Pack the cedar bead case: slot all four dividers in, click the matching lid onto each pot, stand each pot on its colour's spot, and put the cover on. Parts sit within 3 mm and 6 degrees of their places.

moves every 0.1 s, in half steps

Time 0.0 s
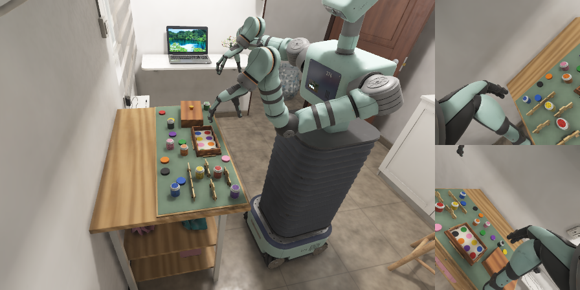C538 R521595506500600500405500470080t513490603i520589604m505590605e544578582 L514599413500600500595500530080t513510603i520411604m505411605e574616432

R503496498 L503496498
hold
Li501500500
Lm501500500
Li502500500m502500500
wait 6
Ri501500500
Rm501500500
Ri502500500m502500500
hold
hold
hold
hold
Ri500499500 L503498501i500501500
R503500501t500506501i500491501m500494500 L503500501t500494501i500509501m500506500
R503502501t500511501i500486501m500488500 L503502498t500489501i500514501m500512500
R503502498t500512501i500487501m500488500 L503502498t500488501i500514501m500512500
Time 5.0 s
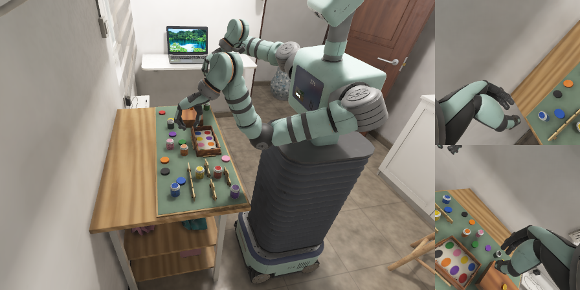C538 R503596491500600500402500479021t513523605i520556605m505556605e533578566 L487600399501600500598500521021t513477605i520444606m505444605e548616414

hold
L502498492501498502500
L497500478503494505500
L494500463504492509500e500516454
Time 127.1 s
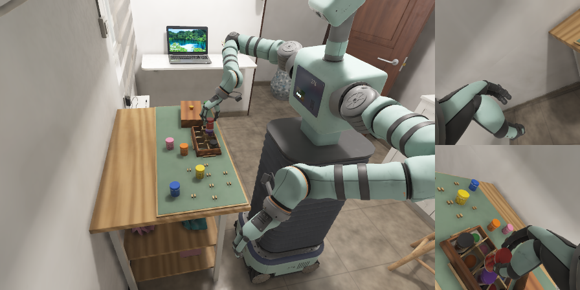C538 R502643482500600499406500465029t513518604i520558605m506561605e530577563 L529640328500600500580500560050t512492604i520430605m505430605e614565322

R485504595500514500500
R491524564500512500500
R495542532503512501500
R498532511
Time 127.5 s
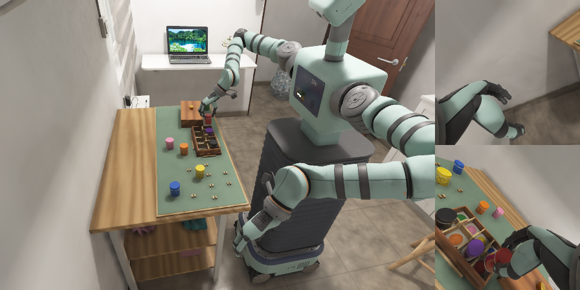C538 R500648497500600500403500474029t513518604i520558605m506561605e538576571 L529640328500600500580500561050t512492604i520430605m505430605e614565322

hold
R503498501
hold
hold
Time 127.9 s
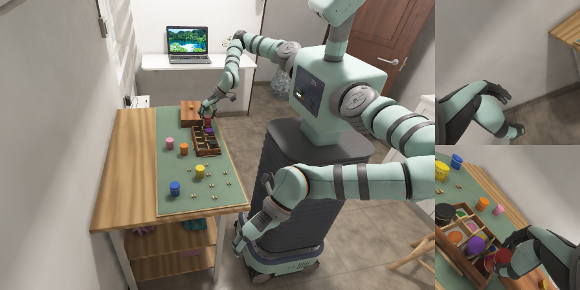C538 R500650497500600500403500475029t513518604i520558605m506561605e538577570 L529640328500600500580500560050t512492604i520430605m505430605e614565322

hold
hold
R501504494507500503500
R503512491513500505500
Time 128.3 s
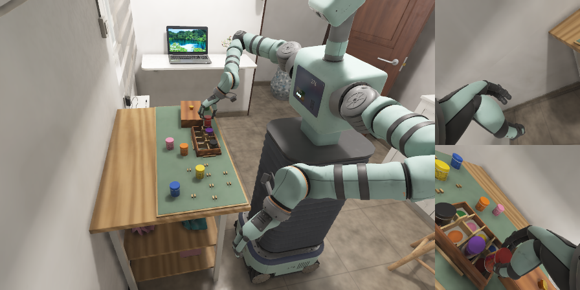C538 R500650497499600502403500475029t513518604i520558605m506561605e537578569 L529640328500600500580500561050t512492604i520430605m505430605e614565322

R504524492
R503532498
R501532502501500502500
R503528501
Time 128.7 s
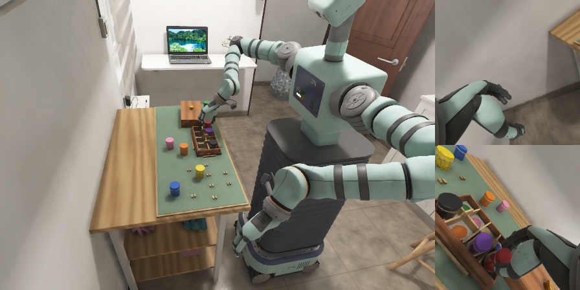C538 R500657496498600507403499475029t513518604i520558605m506561605e534584567 L529640328500600500580500560050t512492604i520430605m505430605e614565322

R503520501
R503512501
R501506502t499509498i499499500m500492497
hold
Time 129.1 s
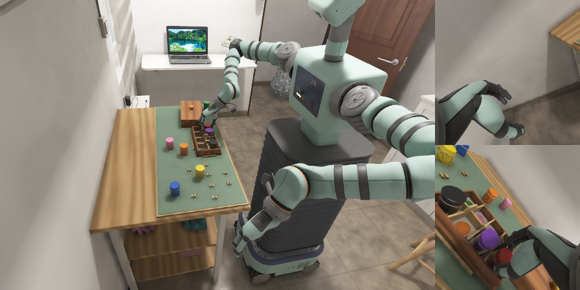C538 R500661496497600507403499475029t513517604i520558605m506561605e534586566 L529640328500600500580500561050t512492604i520430605m505430605e614565322

hold
R501498502t499507499i500499500m500494498
R501496502t500503500m500498500
Rt500499500i500501500m500501500
R501496502t500499500m500501500
R501492502t500498500i500503500m500502500
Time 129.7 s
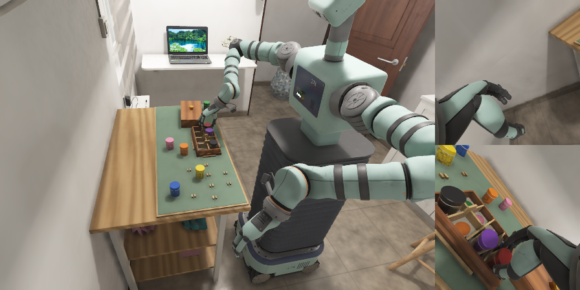C538 R500660496497600507403499475033t513515604i520559605m506562605e534586566 L529640328500600500580500561050t512492604i520430605m505430605e614565322

R501488502t500498500i500503500m500502500
R501480502t500495500i500507500m500505500e497482499
R502472506500498500500t500493500i500508500m500507500
R501476530499486498500t500495500i500507500
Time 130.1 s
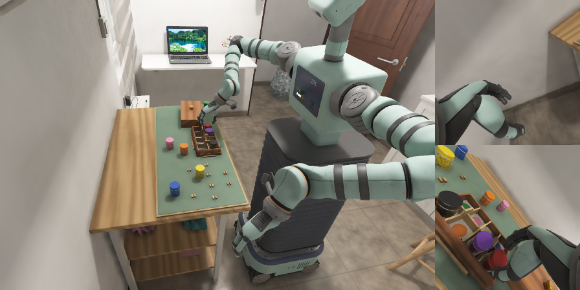C538 R500656497497600507404499473045t513510604i520567605m506568605e535582567 L529640328500600500580500561050t512492604i520430605m505430605e614565322

R499484559499474498500t500497500
R499492573498470497500
R498496576498468497500i500501500
R497496577499466498500
